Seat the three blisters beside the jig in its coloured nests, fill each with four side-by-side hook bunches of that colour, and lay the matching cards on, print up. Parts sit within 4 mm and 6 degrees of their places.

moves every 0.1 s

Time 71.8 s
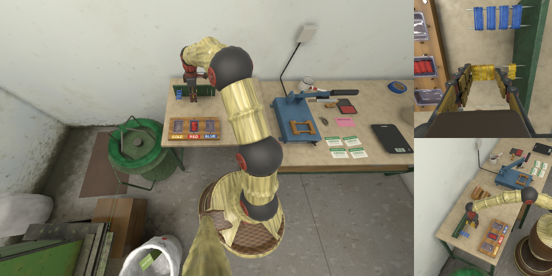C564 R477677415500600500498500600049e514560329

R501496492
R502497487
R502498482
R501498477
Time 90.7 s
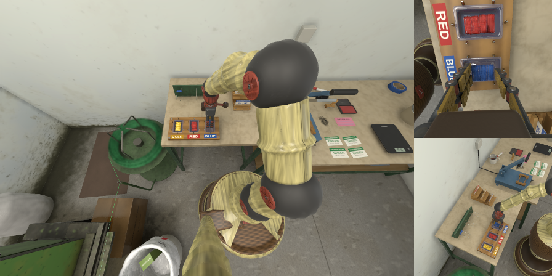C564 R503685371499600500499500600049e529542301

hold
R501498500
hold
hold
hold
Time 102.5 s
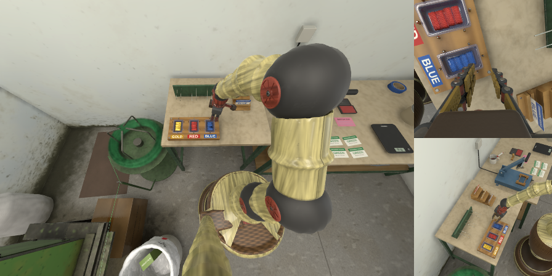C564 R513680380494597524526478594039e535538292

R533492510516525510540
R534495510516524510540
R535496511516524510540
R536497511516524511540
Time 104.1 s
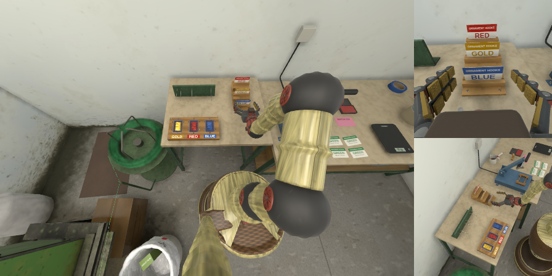C564 R561683406499535594600500502115e555560306

hold
Re503498516
hold
hold
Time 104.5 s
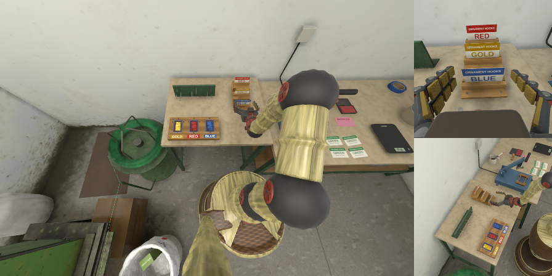C564 R561683407499534594600500501115e555560310

hold
hold
R500499498
hold
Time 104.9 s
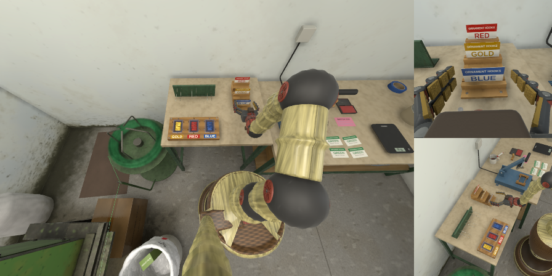C564 R561683407499534594600500501115e555560309

R499499499
hold
hold
hold
R501501508
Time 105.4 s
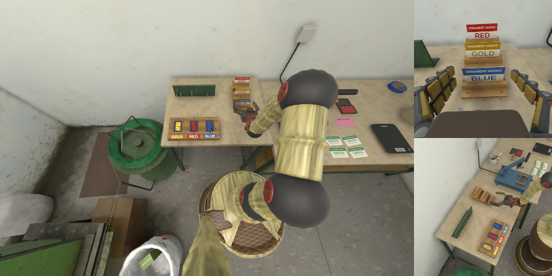C564 R560684407499534594600500501115e555560309

R501503517
R501504519
R500503513
R500500505
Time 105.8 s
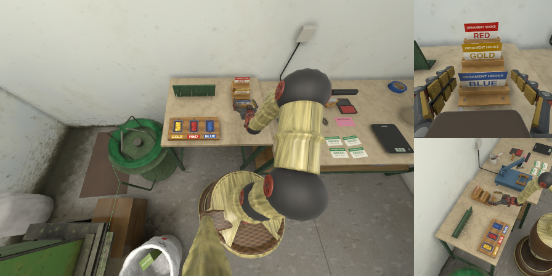C564 R561686413499534594600500501115e555563313

hold
hold
R500498499500500500486
hold
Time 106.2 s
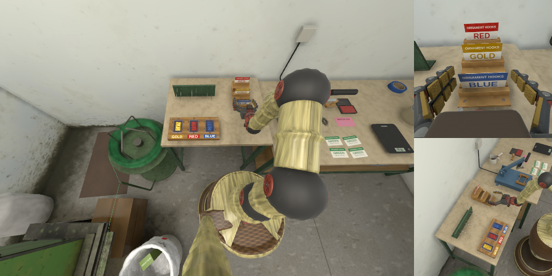C564 R561686414499534594600500501115e555563314

hold
hold
hold
hold
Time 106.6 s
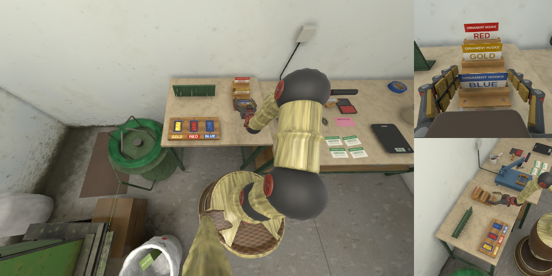C564 R561686414499534594600500501102e555563314

hold
hold
R500491499
R500482498
R496471495498499498500
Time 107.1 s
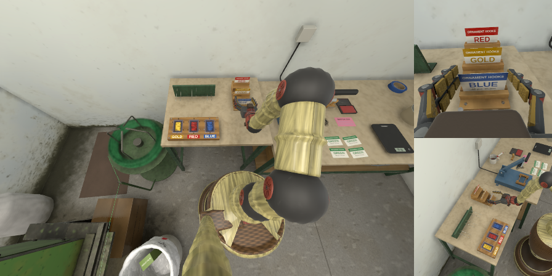C564 R561681413499535594600500501102e555561311

R491468491494498495500
R479475485488495489500
R469487480483492485500
R464497477481489482500
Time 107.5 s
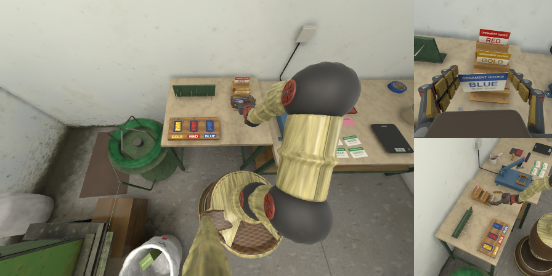C564 R551673408498551586598484511102e549549298

R465500477481487482500
R466503477481485483500
R467503477482484484500
R466503477482482486500
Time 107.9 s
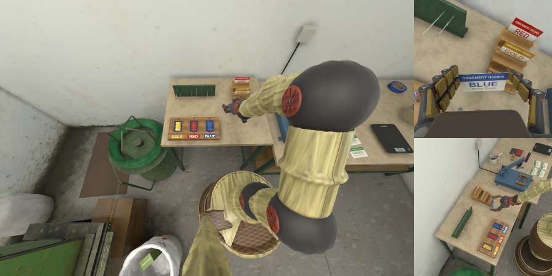C564 R540675400497569572589469533102e543541289

R465503477482481487500
R467503478483480488500
R466503478483479489500
R466503478484478490500
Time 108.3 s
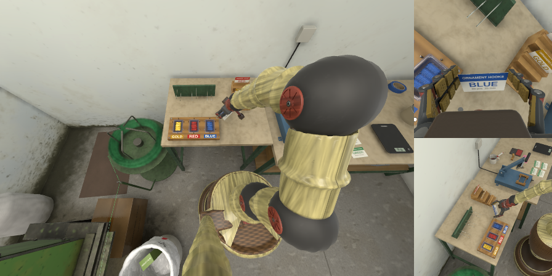C564 R525676389493587550566467567102e540538286

R465502478484478490500
R466503477484477491500
R467503479484477491500
R468504479484477492500
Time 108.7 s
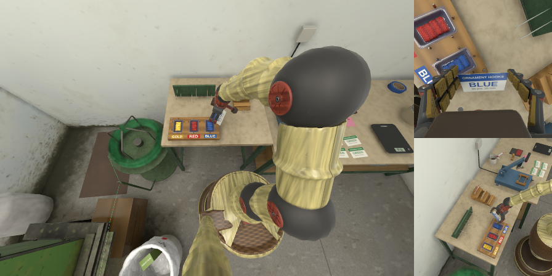C564 R511678381493596527537477590102e536537289

R469505479484477492500
R470506479485477493500
R472508480486478494500
R479511485488482496500
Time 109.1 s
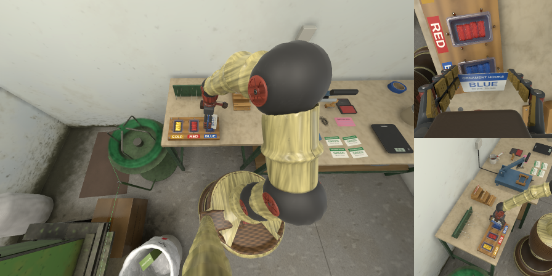C564 R501680373498600508509492599102e530539296

R487513490492488497500
R495509495496494499500
hold
R501498499
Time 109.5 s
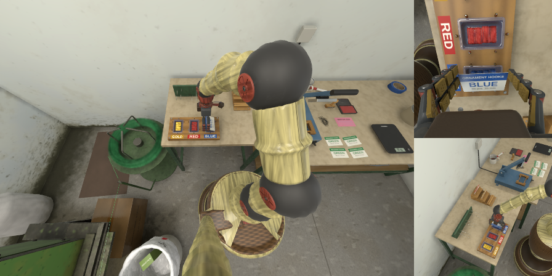C564 R497684370500600500498500600102e527542300

hold
hold
hold
R501499500
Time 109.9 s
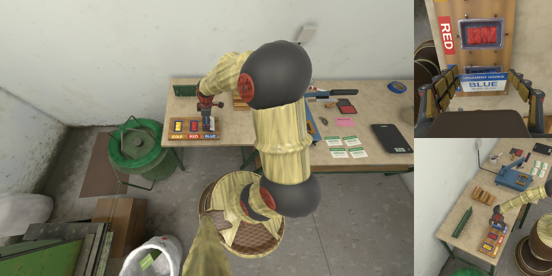C564 R497684371500600500498500600102e527542300

R502499500
hold
hold
hold
R501506499
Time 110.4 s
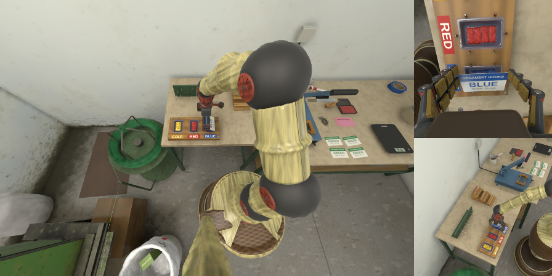C564 R497684371500600500498500600102e527542301

R501513499
R502516499
R501513500500500500500
R501510499
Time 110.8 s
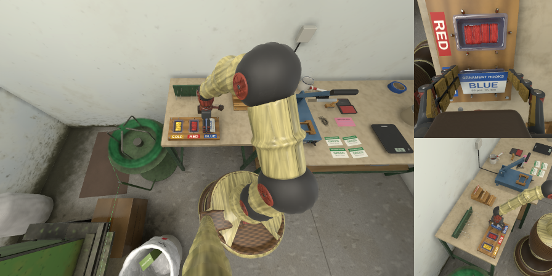C564 R497691371500600500498500600102e525544304

R501507499
R501504499
R501503499500500500507
hold
